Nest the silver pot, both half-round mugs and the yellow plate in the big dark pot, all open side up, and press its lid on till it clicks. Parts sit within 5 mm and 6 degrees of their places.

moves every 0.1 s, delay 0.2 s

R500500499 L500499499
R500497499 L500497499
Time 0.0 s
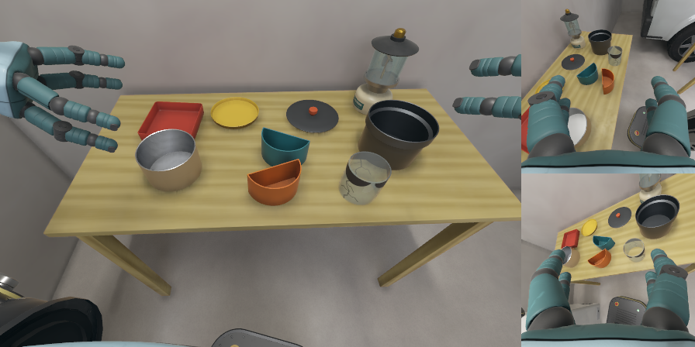C553 R568540302472560575590544499111t519434631i519566631m481566631r481434631e628560232 L450549319584547528529505404112t519566631i519434631m481434631r481566631e386584262 E513551

R500491499e500492500 L500491499e500492500
R500482499e500483500 L500482499e500483500
R500473498e500474500 L500473499e500474500
R500466498e500468503 L500466498e499468502
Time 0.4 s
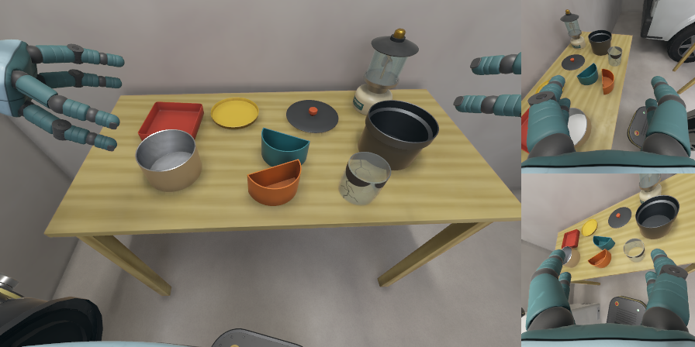C553 R568539302472560575590544499111t519434631i519566631m481566631r481434631e628561232 L450548319584547528529505404112t519566631i519434631m481434631r481566631e386584262 E513551

R500466498e500468503 L500466498e499467502
R500468499e500469502 L500468499e499468501
R500469499e500470501 L500469499e499470500
R500471499e500471500 L500471499e500471500
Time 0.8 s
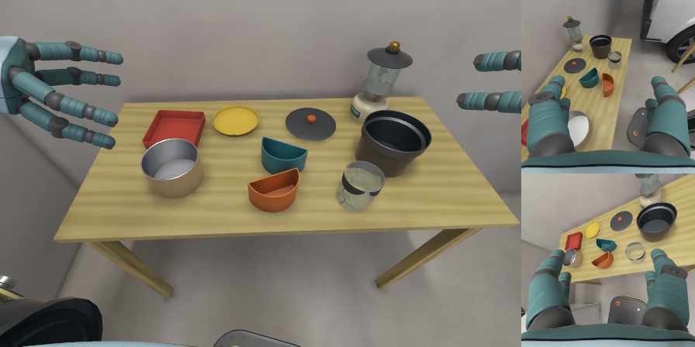C553 R568538302472560575590544499111t519434631i519566631m481566631r481434631e628561233 L450547319584547528529505404112t519566631i519434631m481434631r481566631e386584263 E513551

R500472499e500472499 L500472498e500472499
R500477499e500475497 L500477498e502476498
R500484499e500482496 L500484499e502483497
hold
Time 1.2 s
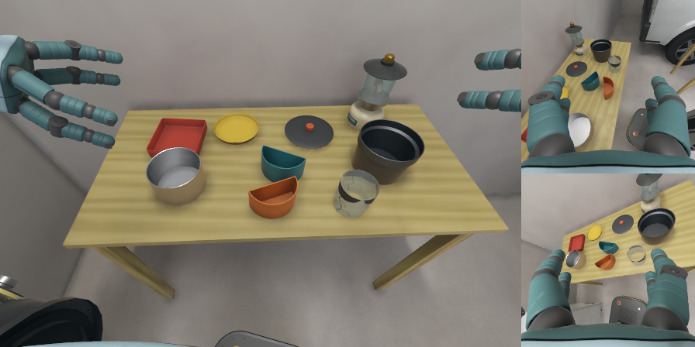C553 R568538302472560575590544499111t519434631i519566631m481566631r481434631e628561233 L450547319584547528529505404112t519566631i519434631m481434631r481566631e385584263 E513551

hold
hold
hold
B501501501
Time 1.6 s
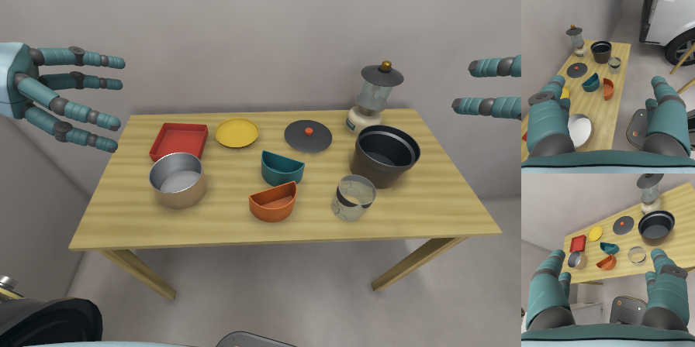C553 R568540302472560575590544499111t519434631i519566631m481566631r481434631e628561232 L450549319584547527529505404112t519566631i519434631m481434631r481566631e386584262 E513551

R500499498 L500499498 B507506505
B516515513
B525524521
B533533528
B539539534
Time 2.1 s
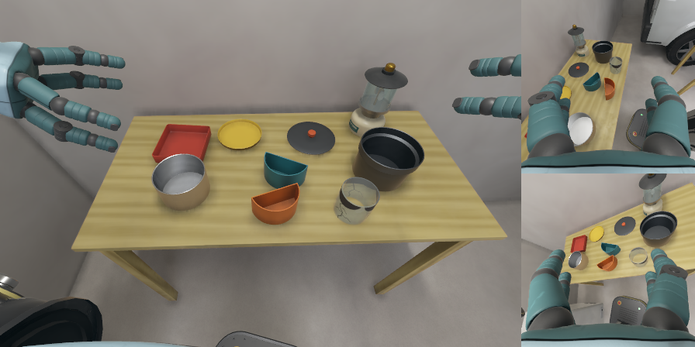C552 R567540302472560575590544499111t519434631i519566631m481566631r481434631e627561234 L450548320584547528529506404112t519566631i519434631m481434631r481566631e385584264 E513551

B543543537
B545545539
B544545538
B541541536
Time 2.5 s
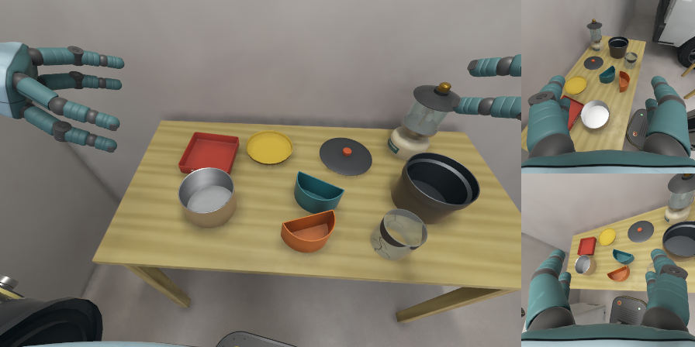C553 R567540302472560575590544499111t519434631i519566631m481566631r481434631e628560231 L450549319584547528529505404112t519566631i519434631m481434631r481566631e386584262 E513551

B536536532
B530530526
B522521518
B513511510
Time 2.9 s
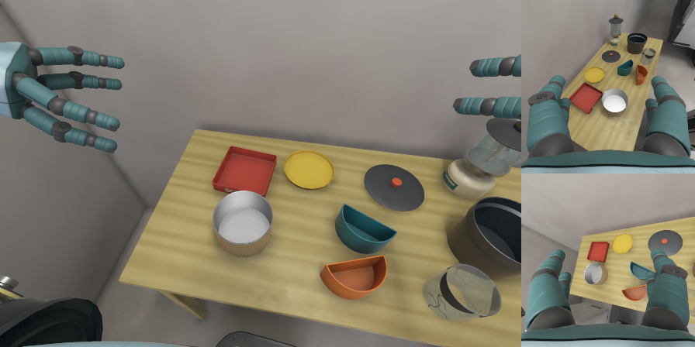C553 R568540301472561575590543499111t519434631i519566631m481566631r481434631e628560233 L450549319584547527529504404112t519566631i519434631m481434631r481566631e385584262 E513551

hold
hold
hold
hold
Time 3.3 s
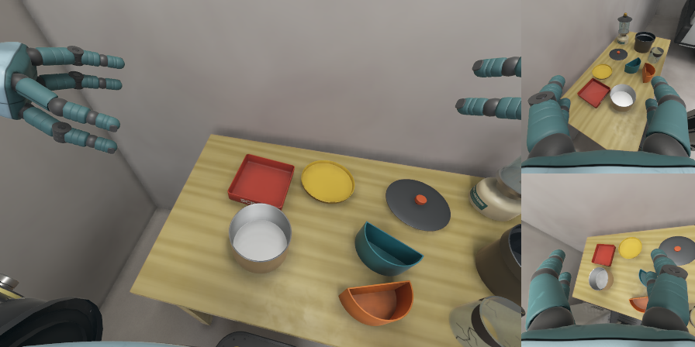C553 R568539301472560575590543499111t519434631i519566631m481566631r481434631e629560229 L451549318584547527529505404112t519566631i519434631m481434631r481566631e387584261 E513551

hold
hold
hold
hold
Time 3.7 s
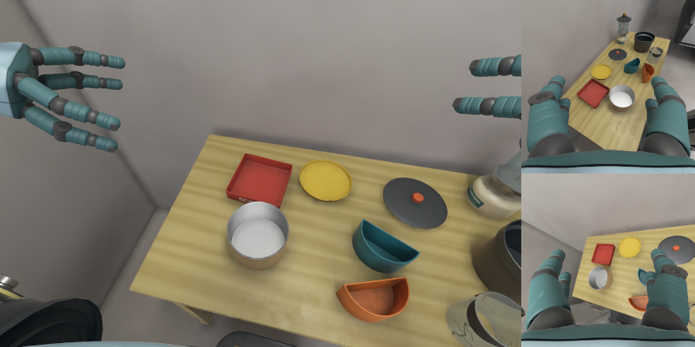C553 R568540302472560575590544499111t519434631i519566631m481566631r481434631e628561232 L450549319584547527529505404112t519566631i519434631m481434631r481566631e386584262 E513551

hold
hold
hold
hold
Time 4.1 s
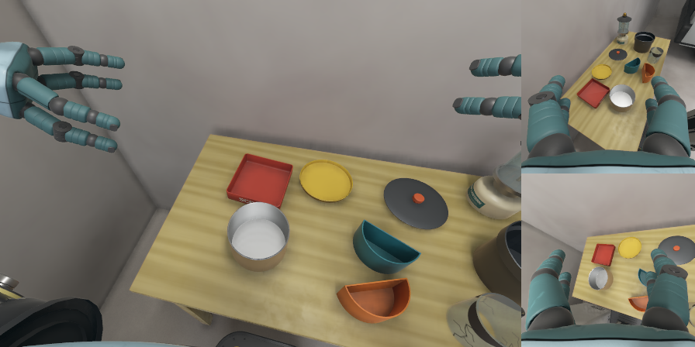C553 R568540302472560575590544499111t519434631i519566631m481566631r481434631e628560232 L450549319584547528529505404112t519566631i519434631m481434631r481566631e386584262 E513551

hold
E499500
E484502
E457506
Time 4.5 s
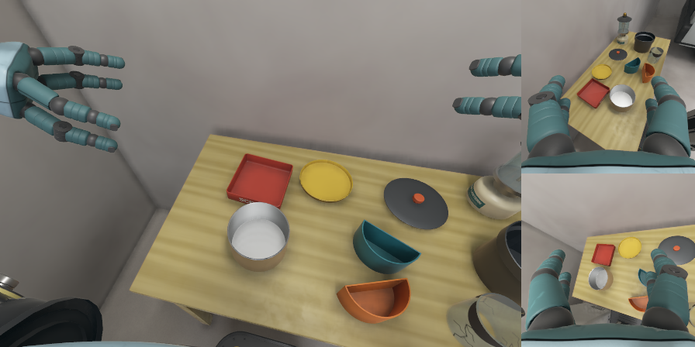C553 R568540302472560575590544499111t519434631i519566631m481566631r481434631e628560232 L450549319584547528529505404112t519566631i519434631m481434631r481566631e386584262 E513551

E422511
E391515
E373517
E371517
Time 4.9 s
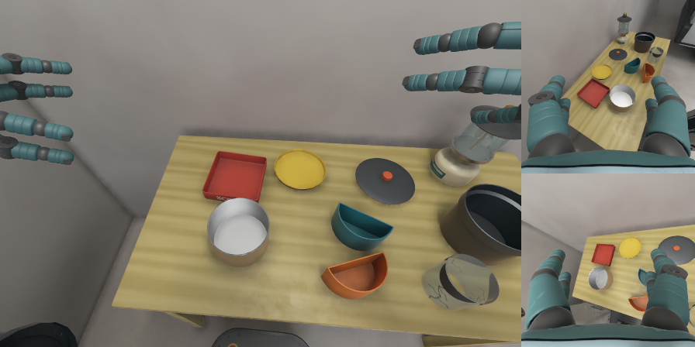C555 R547539317453560565587544522111t519434631i519566631m481566631r481434631e624560265 L429548303574547549553505415112t519566631i519434631m481434631r481566631e382583231 E498554

E386515
E416511
hold
hold
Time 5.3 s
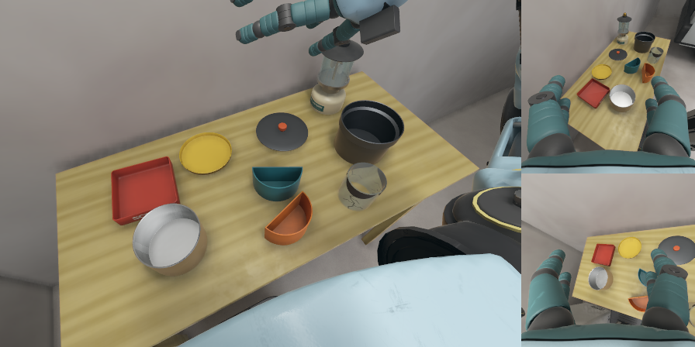C558 R504538329429560537568544559111t519434631i519566631m481566631r481434631e596559317 L405547264544547576585505448112t519566631i519434631m481434631r481566631e395582178 E472557

hold
hold
hold
hold
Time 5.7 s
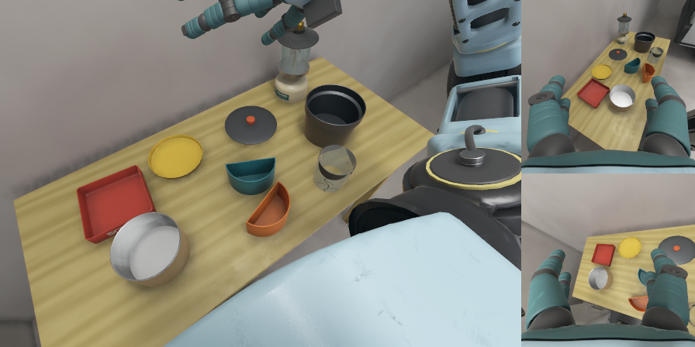C559 R493538329426560529561544566111t519434631i519566631m481566631r481434631e586558327 L402547253535547581591505458112t519566631i519434631m481434631r481566631e402582167 E465558

hold
R490503505503500497500t500501501i500498501m500498501r500502501
R477507512506499494500t500507502i500489503m500489503r500511503
R461512520510499491500t500505500i500496500m500496500r500504500
R448516524513498489500i500498499m500498499r500502499
R439519524515498489500t500501498i500500498m500500498r500500498
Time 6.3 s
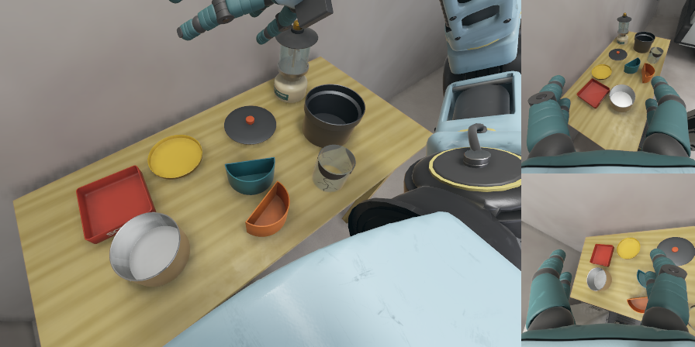C559 R490538331427561530562540567111t519436632i519563632m481563632r481437632e583558329 L402547253535547581591505458112t519566631i519434631m481434631r481566631e401582167 E465558

R435521522515497489500t500503501i500495501m500495501r500505501
R433523517515496491500t500512502i500482503m500482503r500518503
R433525512515495492500t500503501i500496501m500496501r500504501
R434529503514493493500t500506500i500490501m500490501r500510501
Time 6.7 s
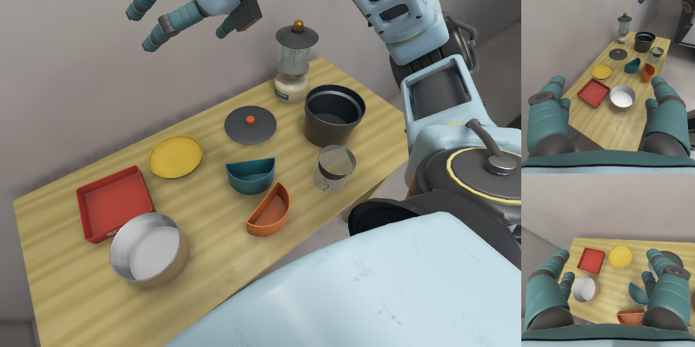C559 R473544338434565537564523573102t519441631i519559632m481559632r481441632e564557337 L402547253535547581591505458112t519566631i519434631m481434631r481566631e402582166 E465558

R436532493512491494500t500494498i500509497m500509497r500491497
R442536480508488494500
R450539469505487493500
R461542458501486492500
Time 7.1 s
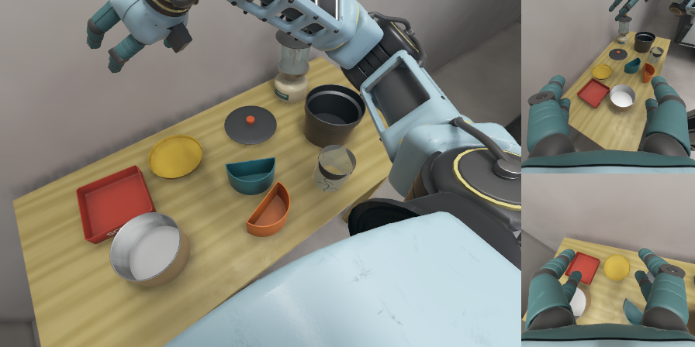C559 R451553341437566542560506580087t519447632i519550633m481550633r481450633e547558339 L402547253535547581591505458112t519566631i519434631m481434631r481566631e402582167 E465558

R472545452498487491500
R482548449495487490500i500501500m500501500r500499500e474519491
R489551449494489489500
R495554451494490489500
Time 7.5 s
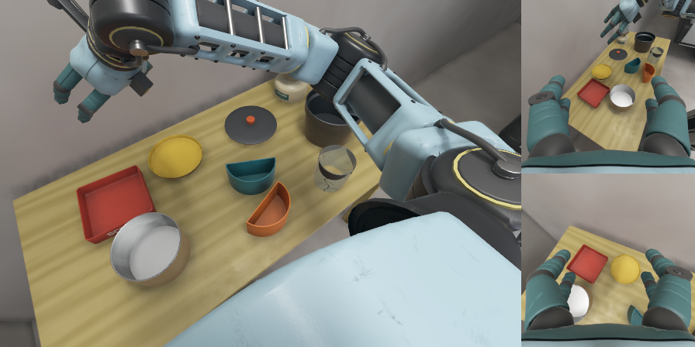C559 R437567330438570535548498588101t519441631i519559631m481559631r481441631e534561337 L402547253535547581591505458112t519566631i519434631m481434631r481566631e402582167 E465558

R499556453494491488500
R502558455494492488500
R504560457494493488500
R506561459495493488500
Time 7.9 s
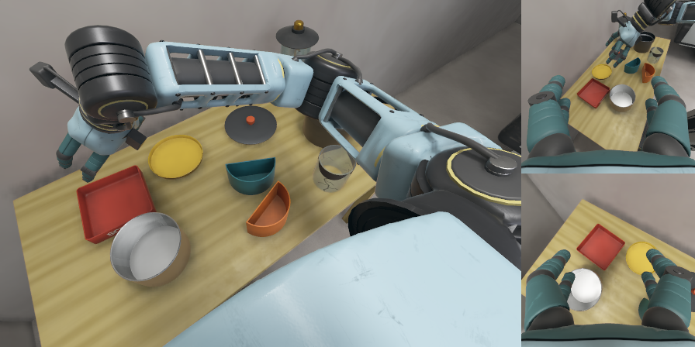C559 R434584314444579524538498593101t519441631i519559631m481559631r481441631e528568334 L402547253535547581591505458112t519566631i519434631m481434631r481566631e402582167 E465558

R507561461495494488500
R507560463495494488500
R507557466495495489500e489524484
R506551471496495491500
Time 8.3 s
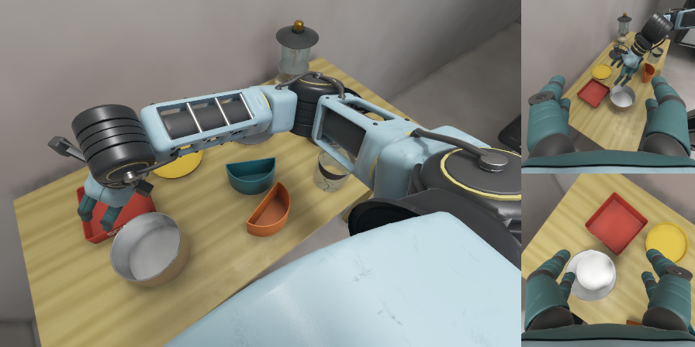C559 R435607299455588515530499596101t519441631i519559631m481559631r481441631e523577329 L402547253535547581591505458112t519566631i519434631m481434631r481566631e402582167 E465558

R505544476497496492500
R504535483498497494500
R502526489
R502516494
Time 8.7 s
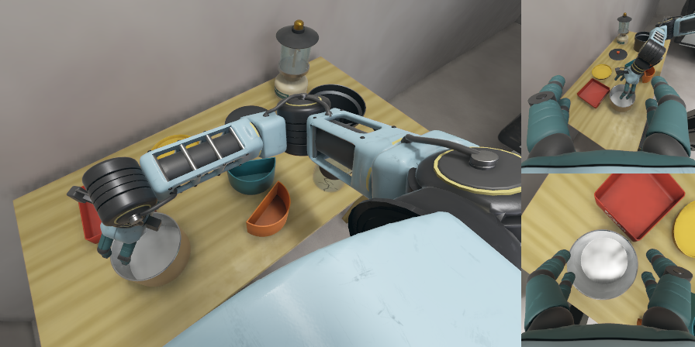C559 R437623289464593509525500597101t519441631i519559631m481559631r481441631e520583325 L402547253535547581591505458112t519566631i519434631m481434631r481566631e402582167 E465558

R502508497500499499500
hold
R501500500
R501499500
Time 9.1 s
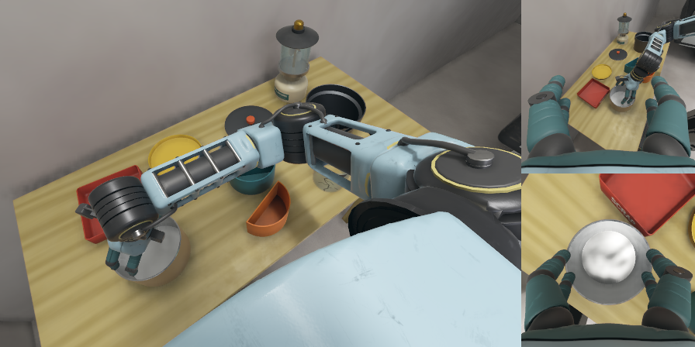C559 R437628287467594508524500597101t519441631i519559631m481559631r481441631e520584324 L402547253535547581591505458112t519566631i519434631m481434631r481566631e402582167 E465558

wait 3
R502499500
hold
R502499499
R502499499
hold
R502499500
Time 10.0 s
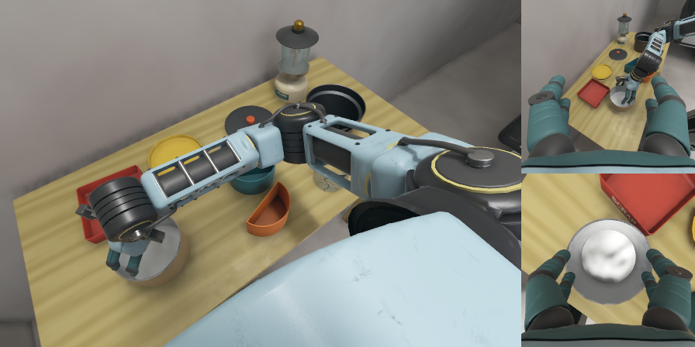C559 R437628287467594508523500597101t519441631i519559631m481559631r481441631e520584324 L402547253535547581591505458112t519566631i519434631m481434631r481566631e402582167 E465558

hold
R502503500
R503511499
R504519499
R504524499
R503526500
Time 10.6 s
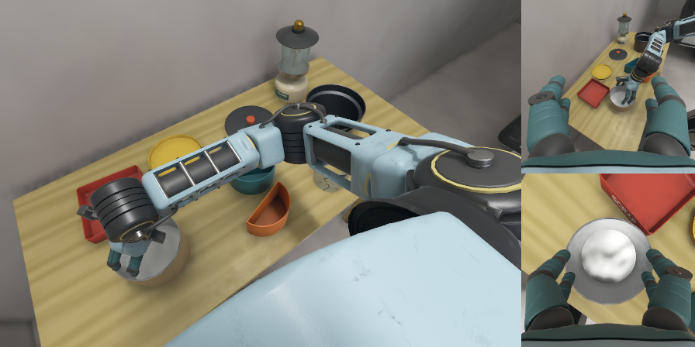C559 R438630287467594508523500597101t519441631i519559631m481559631r481441631e521585324 L402547253535547581591505458112t519566631i519434631m481434631r481566631e402582167 E465558

R502526500
R502521500t500493500i500506500m500506500r500494500
R502513500
hold
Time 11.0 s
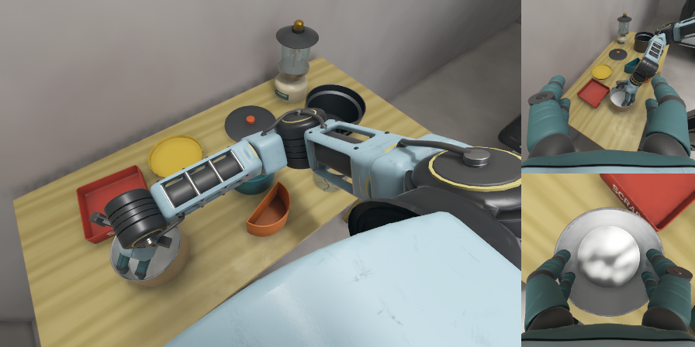C559 R438638287467594508523500597101t519441631i519559631m481559631r481441631e522587323 L402547253535547581591505458112t519566631i519434631m481434631r481566631e402582167 E465558

Ri500504500r500496500
R501498500t500496499i500505499m500505499r500496499
R501492500m500506499
R501482500t500495498i500506498m500507498r500495498
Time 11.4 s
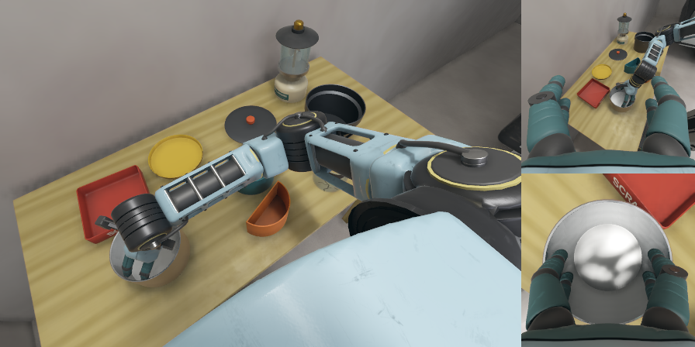C559 R438641287467594508523500597108t519437632i519562632m481562632r481437632e522588322 L402547253535547581591505458112t519566631i519434631m481434631r481566631e402582167 E465558

R501469499t500494498i500507497r500494498
R501462499i500508497m500508497
R502463499t500493497m500509496r500493497
R501471500i500509496m500510496r500493497
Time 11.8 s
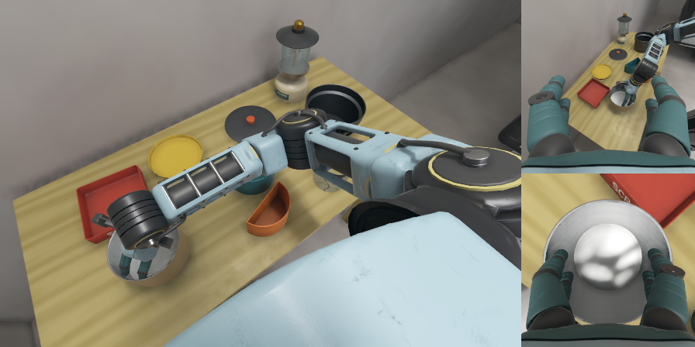C559 R438636287467594508523500597108t518437632i519562633m481562633r481437632e522586323 L402547253535547581591505458112t519566631i519434631m481434631r481566631e402582167 E465558

R502483500t500492497i500510496m500510496r500492497
Rt501492497i500511496m500511495
Rt501491496i500512495m500512494r500491496
Rm500513494
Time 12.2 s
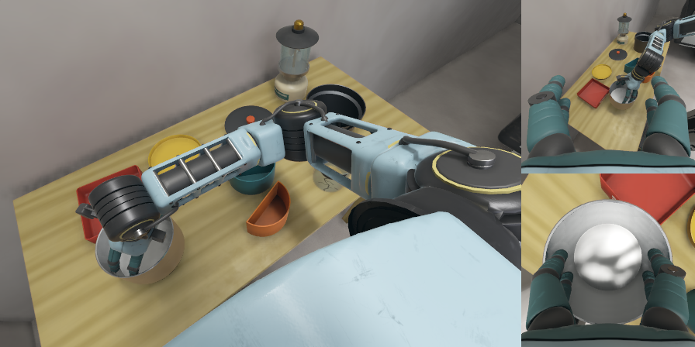C559 R438627287467594508523500597108t518437632i519562633m481562633r481437632e520583325 L402547253535547581591505458112t519566631i519434631m481434631r481566631e402582167 E465558

Rt501490496i500513494r500490496
R502497500500501500500t501490496i500514494m500514494r500490496e501503498
R505488505500504500500t501489495i500514493m500515493r500489495
R510478513500508501500i500515493
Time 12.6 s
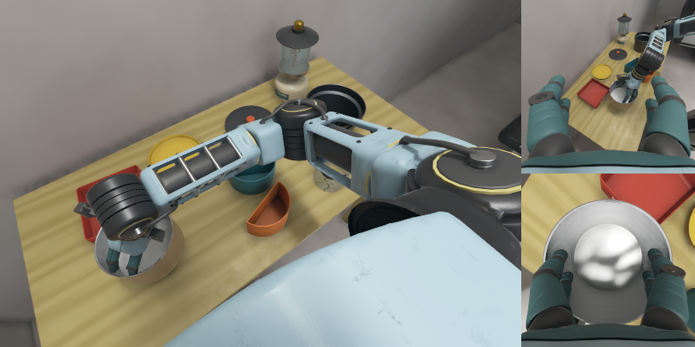C559 R439626287467594508523500597108t518437632i519562633m481562632r481437632e520583325 L402547253535547581591505458112t519566631i519434631m481434631r481566631e402582167 E465558

R519471527500514501500t501488495i500516493m500516493r500488495
R528469540500519500500m500517492r500487494
R535472550500522500500t501487494i500517492
R540475554500523500500m500518492r500486494
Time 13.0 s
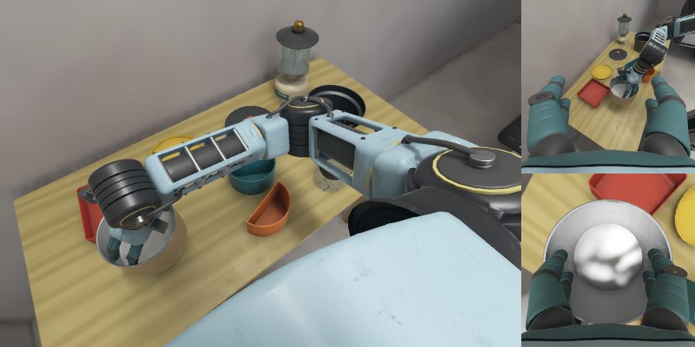C559 R443619294468594512535500594108t518437632i519562632m481562632r481437632e525581328 L402547253535547581591505458112t519566631i519434631m481434631r481566631e403582167 E465558

R543480556500523500500t501486493i500518491m500519491r500486493
R545483556500523500500i500519491r500485493
R547486556501523499500t501485494m500520491
R548488555501523499500i500520491r500484493
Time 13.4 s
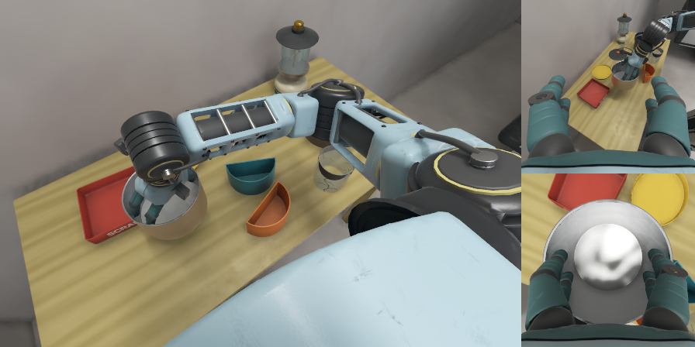C559 R454612309471594518555501584108t518437631i519562632m481562632r481438632e535578332 L402547253535547581591505458112t519566631i519434631m481434631r481566631e402582167 E465558

R550490555501523499500t501484493i500520490m500521490r500483492
R551491554500523500500i500521490m500522489
R553492553500523500500t501483492i500522489
R554493551500522500500m500523488r500482491
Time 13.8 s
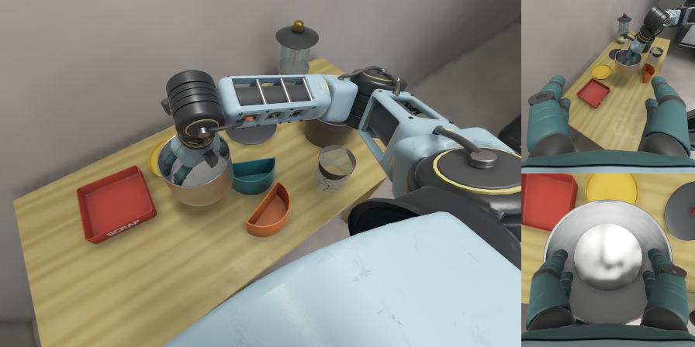C559 R468609328477594525574500567108t518437632i519562632m481562633r481437632e551575335 L402547253535547581591505458112t519566631i519434631m481434631r481566631e402582167 E465558

R554493550501522499500t502482491i500523488m500524487r500481491
R555494549501522499500t502481491
R556494548501522499500i500524488m500525487r500480491
R557494547501522500500t502481491i500525487m500526486r500480490
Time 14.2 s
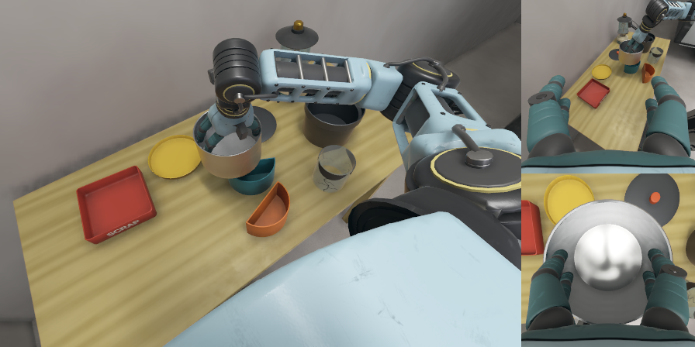C559 R487607346484594530590501544108t518437632i519562632m481562632r481437632e571568333 L402547253535547581591505458112t519566631i519434631m481434631r481566631e402582167 E465558

R558494546500523500500t502480491r500480490
R559494544500523499500t502480490i500526486m500527485r500479489
R559494543500523499500t502479489i500527486m500528485
R560494541501523499500t502479488i500528485m500529484
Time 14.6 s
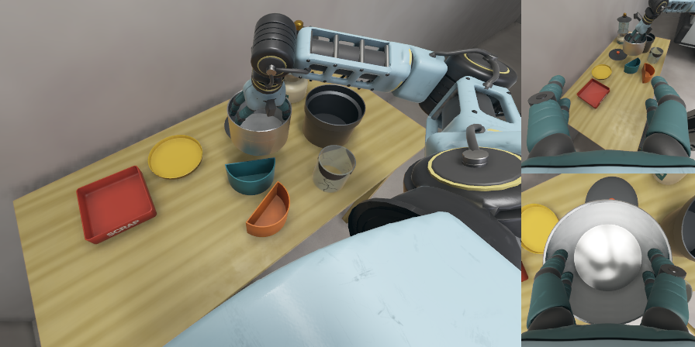C559 R503605360491594533597501524108t518437633i519562632m481561633r481437632e581564329 L402547253535547581591505458112t519566631i519434631m481434631r481566631e402582166 E465558

R561495540501523499500t502478488i500528484r500478488
R562496539501523500500t502477488i500529483m500529483r500477488
R563497537501523500500t502477487i500529482m500529482r500476487
R563499535500523500500t502476487i500529481m500530482r500475487
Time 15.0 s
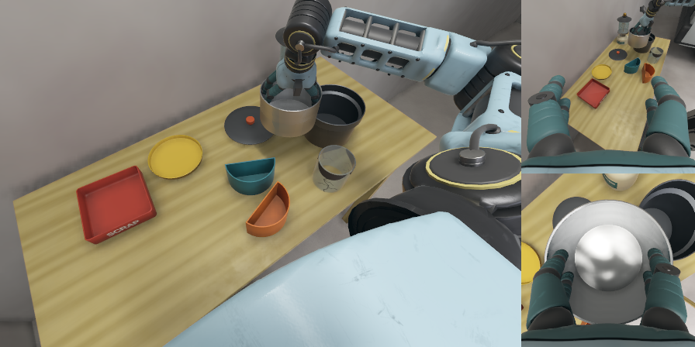C559 R522604374500594534600500498108t518438633i519562634m481562633r481438632e590558324 L402547253535547581591505458112t519566631i519434631m481434631r481566631e402582166 E465558

R562500533500523499500t502476486i500530480m500531481r500475486
R559502530500522499500t502475486r500474486
R552505526501520499500i500531479
R544507520501517499500i500531480m500532480r500473485
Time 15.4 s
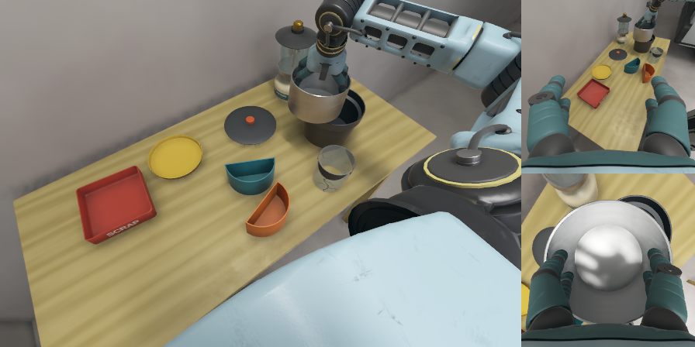C559 R542604386509594532596500473108t518437632i519562633m481562632r481438632e596554319 L402547253535547581591505458112t519566631i519434631m481434631r481566631e402582166 E465558

R532509515501513499500t503475486i500532481m500533480
R522509510501509500500t503475486i500532481m500534479
R512507505500506500500t503474486i500533481r500473484
Ri500533480m500535478r500472484
